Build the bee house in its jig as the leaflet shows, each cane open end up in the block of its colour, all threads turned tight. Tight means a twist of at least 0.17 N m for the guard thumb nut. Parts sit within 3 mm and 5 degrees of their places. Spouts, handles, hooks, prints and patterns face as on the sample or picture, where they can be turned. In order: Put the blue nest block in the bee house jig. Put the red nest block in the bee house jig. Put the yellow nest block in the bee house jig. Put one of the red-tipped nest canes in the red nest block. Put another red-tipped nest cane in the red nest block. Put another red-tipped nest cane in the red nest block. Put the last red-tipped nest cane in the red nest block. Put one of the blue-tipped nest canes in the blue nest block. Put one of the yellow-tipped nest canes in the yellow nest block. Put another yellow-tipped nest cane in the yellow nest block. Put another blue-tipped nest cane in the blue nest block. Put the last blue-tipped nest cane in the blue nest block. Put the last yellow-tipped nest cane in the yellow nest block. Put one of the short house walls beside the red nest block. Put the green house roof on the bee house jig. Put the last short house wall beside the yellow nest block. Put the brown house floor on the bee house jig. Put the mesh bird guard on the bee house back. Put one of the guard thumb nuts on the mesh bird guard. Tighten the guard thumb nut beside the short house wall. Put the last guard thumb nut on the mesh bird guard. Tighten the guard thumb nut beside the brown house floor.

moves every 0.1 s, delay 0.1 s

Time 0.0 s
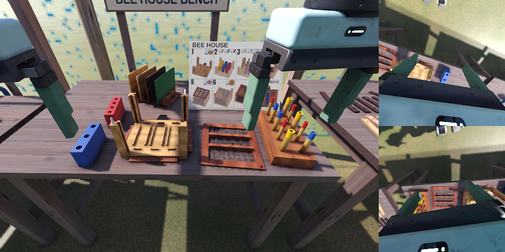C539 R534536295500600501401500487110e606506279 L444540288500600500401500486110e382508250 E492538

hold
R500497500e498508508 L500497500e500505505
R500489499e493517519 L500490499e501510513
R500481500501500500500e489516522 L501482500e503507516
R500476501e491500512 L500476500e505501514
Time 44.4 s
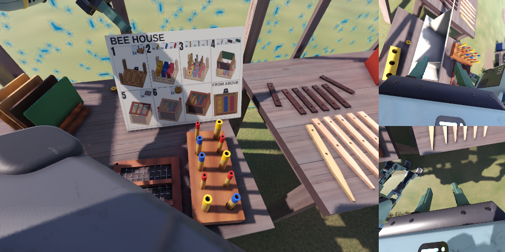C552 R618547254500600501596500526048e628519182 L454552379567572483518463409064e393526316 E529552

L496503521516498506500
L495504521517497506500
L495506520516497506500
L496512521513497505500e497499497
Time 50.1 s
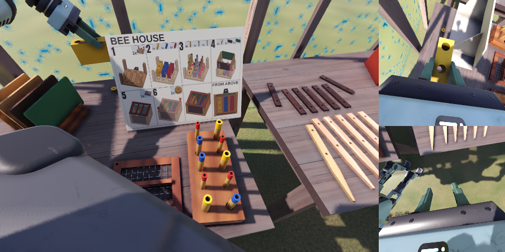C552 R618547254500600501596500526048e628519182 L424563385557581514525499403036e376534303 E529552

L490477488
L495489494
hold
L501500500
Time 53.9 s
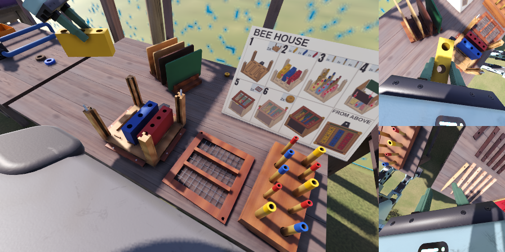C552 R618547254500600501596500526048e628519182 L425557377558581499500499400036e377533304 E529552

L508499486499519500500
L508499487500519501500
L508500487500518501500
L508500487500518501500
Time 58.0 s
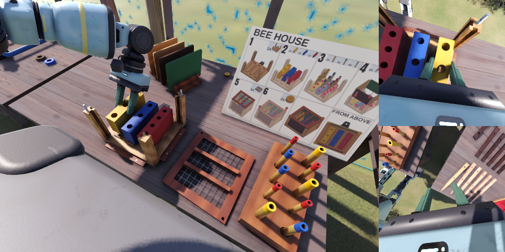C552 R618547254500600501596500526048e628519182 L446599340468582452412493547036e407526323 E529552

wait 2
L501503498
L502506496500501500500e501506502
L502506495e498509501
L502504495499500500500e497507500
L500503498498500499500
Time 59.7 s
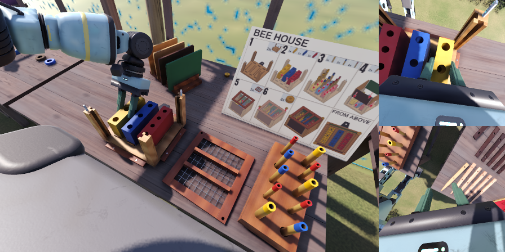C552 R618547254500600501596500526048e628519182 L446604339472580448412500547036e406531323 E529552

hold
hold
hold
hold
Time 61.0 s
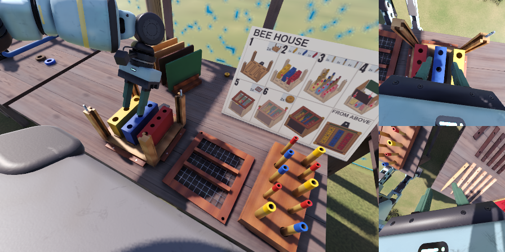C552 R618547254500600501596500526048e628519182 L459590331471584454418503557048e408524323 E529552

L543497473503514492500e524493506
L545497472503513493500e529491506
L545497471503513493500e533490505
L546496471504513493500
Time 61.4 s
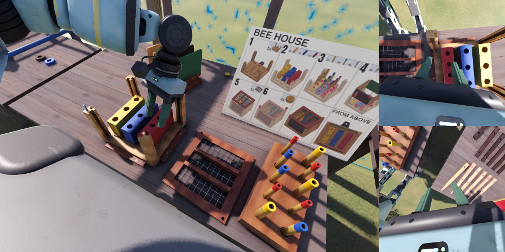C552 R618547254500600501596500526048e628519182 L477589319472589464432508573048e418520325 E529552

L546496471504513493500
L546497472503513493500
L546497471503513493500e540492499
L546497471503512492500e541491496
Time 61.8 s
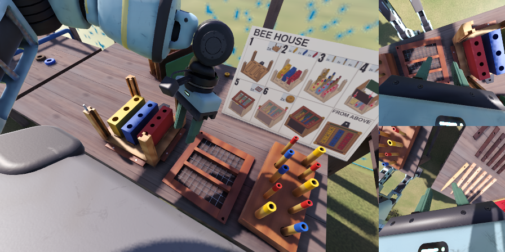C552 R618547254500600501596500526048e628519182 L500587305476594476452510587048e439516326 E529552

L546496471503513492500
L546496471503513493500
L546496471504513493500e544495489
L546496472504513493500e543495486
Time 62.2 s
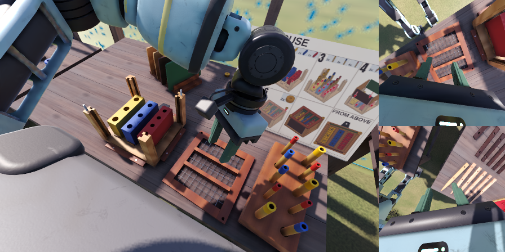C552 R618547254500600501596500526048e628519182 L517585293481597484468510594048e453515324 E529552

L546496471503513493500e542497484
L545497471503512493500e540498482
L545496472504513492500e538498480
L542496473504514492500e535499479
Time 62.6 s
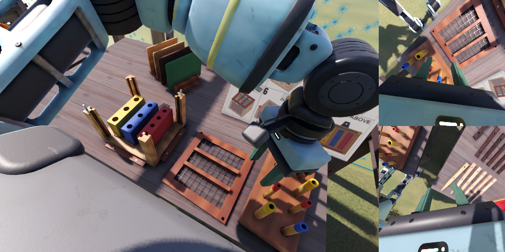C552 R618547254500600501596500526048e628519182 L537584281489599492488507599048e472513317 E529552

L537497476503513492500e528498481
L532498480503512493500
L526501484502508495500
L522506486501503498500
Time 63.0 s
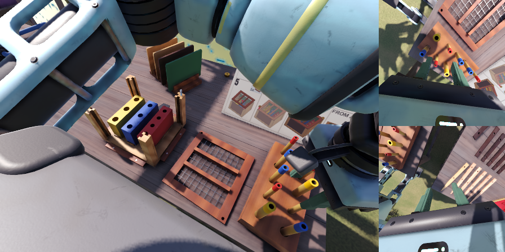C552 R618547254500600501596500526048e628519182 L553583271499600498507502600048e486513308 E529551

L516509490
L507511495
L501509499
L499505501
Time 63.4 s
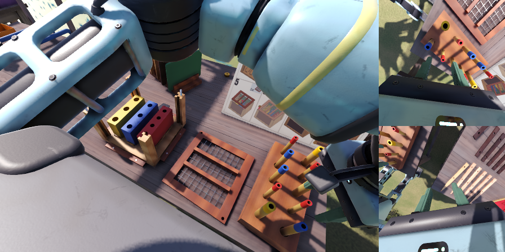C552 R618547254500600501596500526048e628519182 L558587267499600498508502600048e492516304 E529552

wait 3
L500500500
hold
hold
L501505501500500500475
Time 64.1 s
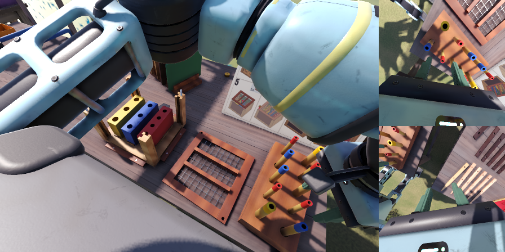C552 R618547254500600501596500526048e628519182 L558587268500600498508502600048e492516304 E529552

L501511501501500500500
L501517501
L501520500e503508500
L500520501e504507499
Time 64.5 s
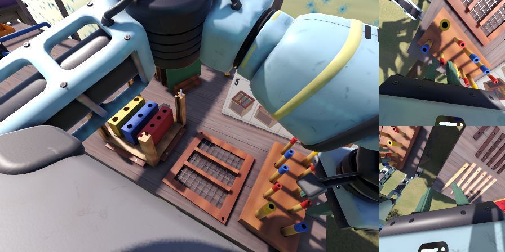C552 R618547254500600501596500526048e628519182 L558594268499600499508501600023e493520304 E529552

L500518501
L500511500
hold
hold
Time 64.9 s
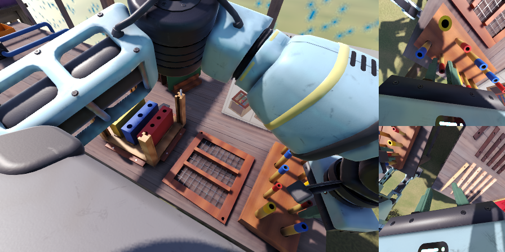C552 R618547254500600501596500526048e628519182 L558599268499600499508501600023e494522304 E529552

L500500500500500500485
hold
hold
hold
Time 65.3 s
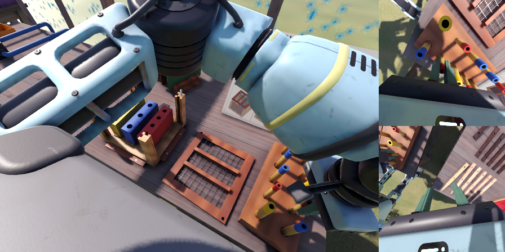C552 R618547254500600501596500526048e628519182 L558599268499600499508501600011e494522304 E529552

hold
L500500500500500500496
L500498500
L500487500
L500473500
L500459500
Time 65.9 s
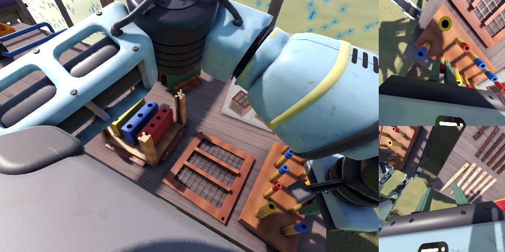C552 R618547254500600501596500526048e628519182 L558597268500600499508501600011e494521304 E529552

L500451500e491475497
L499448501e491473495
L495451503e488476498
L482464513500497500500e478480508
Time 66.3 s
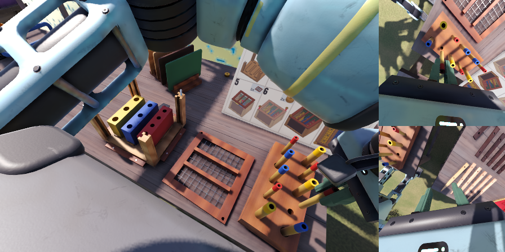C552 R618547254500600501596500526048e628519182 L558574269500600499508501600011e489508303 E529552

L469478525500493500500
L461492531499491500500
L458499532499490500500
L458504532500490501500e454497522
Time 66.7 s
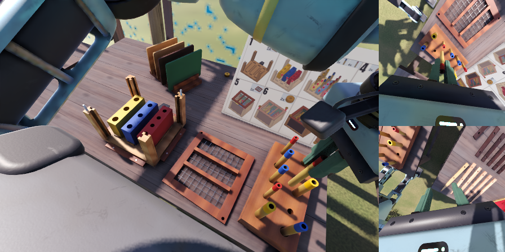C552 R618547254500600501596500526048e628519182 L547566277500600499500501600011e477505310 E529552

L459504532500491501500e455498518
L459504531500491501500e454500516
L459505532500491500500
L458505532500491500500
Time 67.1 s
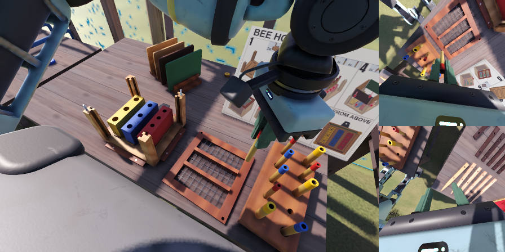C552 R618547254500600501596500526048e628519182 L526568293500600499484501599011e452505320 E529552

L458505532500491501500
L459504532500491501500e454505504
L459504532500491500500
L459504531501491500500
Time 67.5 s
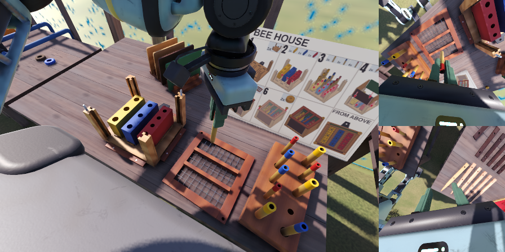C552 R618547254500600501596500526048e628519182 L508570307500600498470502596011e430509323 E529552

L458505532501491501500
L458504532500490501500e457512495
L459505531500490500500e459511492
L462505529500490500500e463511491
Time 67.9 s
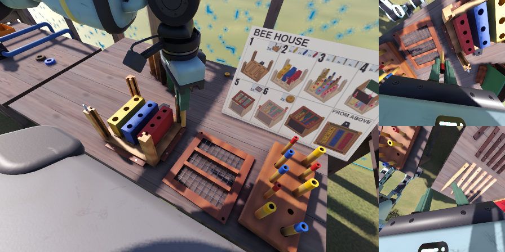C552 R618547254500600501596500526048e628519182 L490572321501600499457501590011e411514321 E529552

L465506527500490501500
L472506522500493501500
L480508515
L489510508
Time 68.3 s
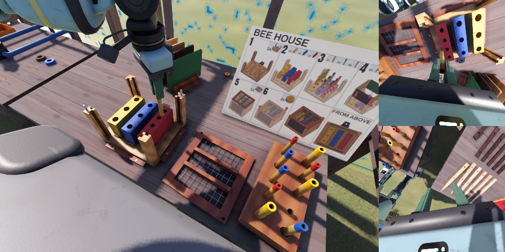C552 R618547254500600501596500526048e628519182 L477575331500600499447501585011e400519318 E529552

L497510503
L501506500
L501503500
L500501500
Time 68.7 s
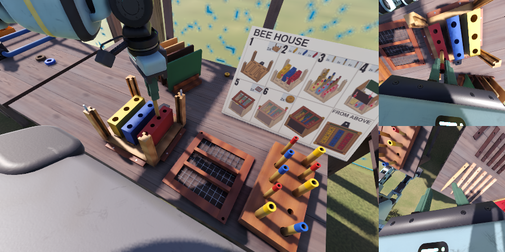C552 R618547254500600501596500526048e628519182 L475578332500600499447501585011e400521318 E529552

hold
hold
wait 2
L500503500
L500506500
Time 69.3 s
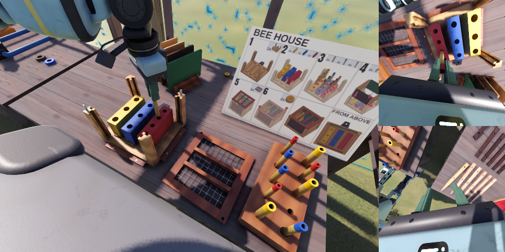C552 R618547254500600501596500526048e628519182 L475578332500600499447501585011e399521318 E529552

L500507500
L500506500
L500506500
L500507500
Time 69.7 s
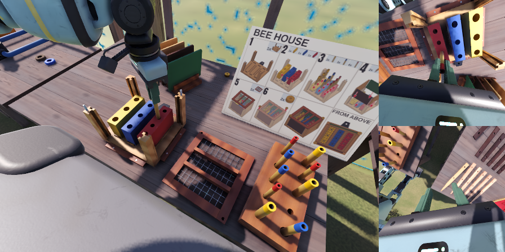C552 R618547254500600501596500526048e628519182 L475581332500600499447501585011e400522319 E529552

L500510500
L500514500
L500521500e499504501
L500526500
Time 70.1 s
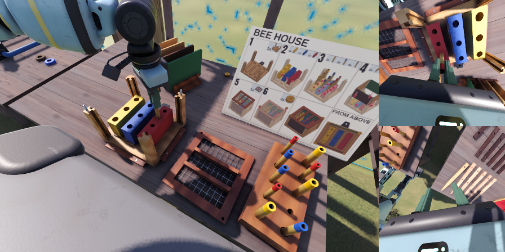C552 R618547254500600501596500526048e628519182 L475588332500600499447501585011e400524319 E529552

L500526500
L500522500
L500516500
L500509500
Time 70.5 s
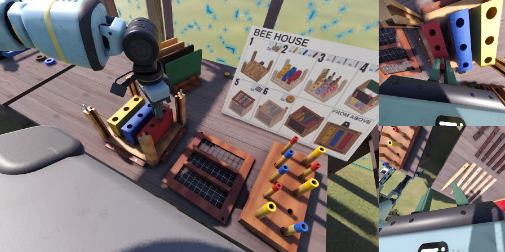C552 R618547254500600501596500526048e628519182 L475597332500600499447501585011e400528320 E529552

L500504500
L500502500
hold
hold
L500501500500500500512
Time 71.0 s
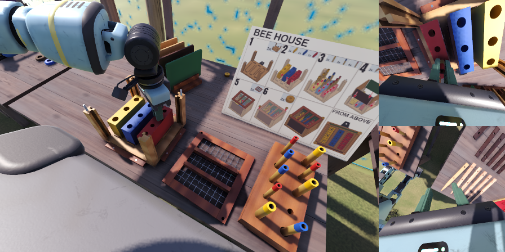C552 R618547254500600501596500526048e628519182 L475598332500600499447501585011e401528320 E529552

hold
hold
hold
L500492500
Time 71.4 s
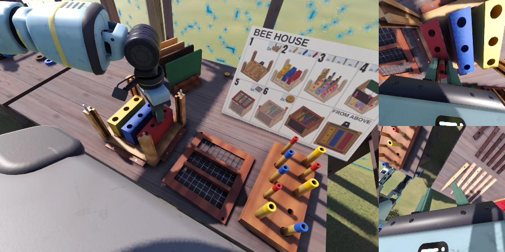C552 R618547254500600501596500526048e628519182 L475599332500600499447501585023e401528320 E529552

L500478501
L504466497e501484497
L511459491e507480499
L522464483500503500500e518480503
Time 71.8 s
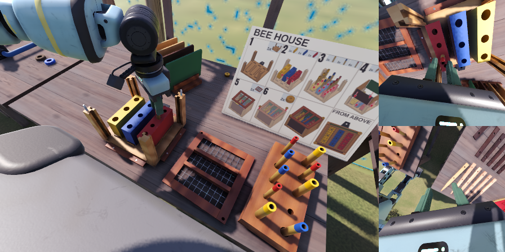C552 R618547254500600501596500526048e628519182 L477586331500600499447501585023e401523320 E529552

L532478476500509500500e527483507
L538491471500513500500e535485509
L541498468500513500500
L543501466500512500500
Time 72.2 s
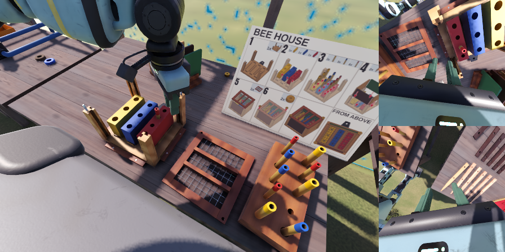C552 R618547254500600501596500526048e628519182 L490579321500600499459501591023e411517322 E529552

L544502466500511500500
L544502466500511500500e551493504
L544503466499511499500e550492500
L544502467499511499500
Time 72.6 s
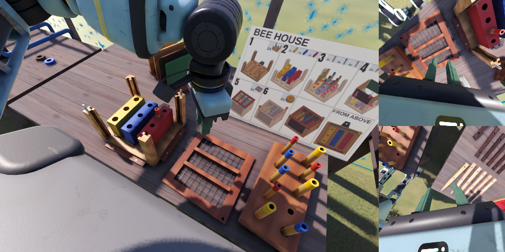C552 R618547254500600501596500526048e628519182 L511580304500600499477501597023e438513325 E529552

L543502466500511500500
L543503466500512500500
L543502466500512499500e551498486
L541502468500512499500
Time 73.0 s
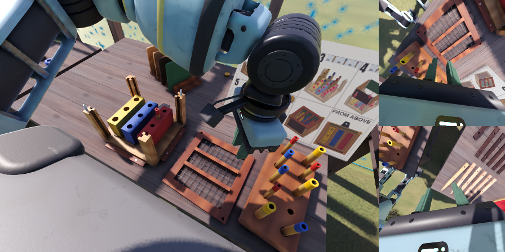C552 R618547254500600501596500526048e628519182 L528581291499600499492501600023e456513323 E529552

L538503470500513499500
L532506475500510499500
L525508481
L515511488500501500500
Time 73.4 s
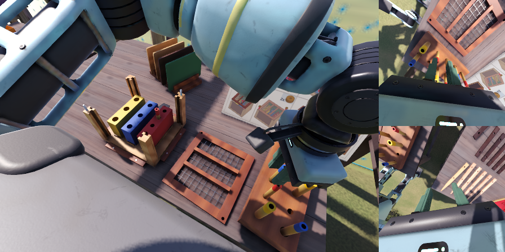C552 R618547254500600501596500526048e628519182 L543583279500600499508501600023e475514316 E529552

L506512495
L501509499e502501499
L500505500
hold
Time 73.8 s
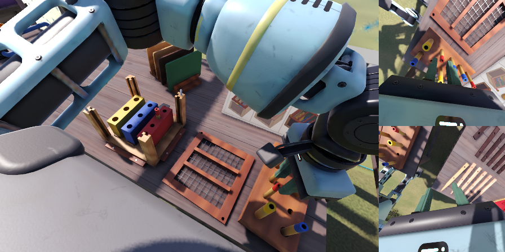C552 R618547254500600501596500526048e628519182 L546587276500600499508501600023e480516313 E529552

hold
hold
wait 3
L500507501
L500514501
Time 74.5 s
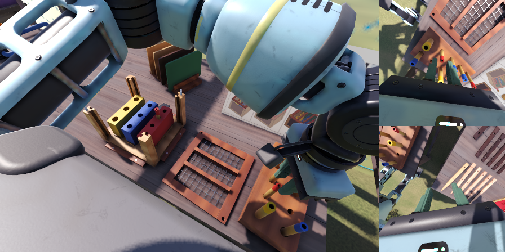C552 R618547254500600501596500526048e628519182 L546588277500600499508501600023e480516313 E529552

L499519500
L500519500
L500518500
L500515500
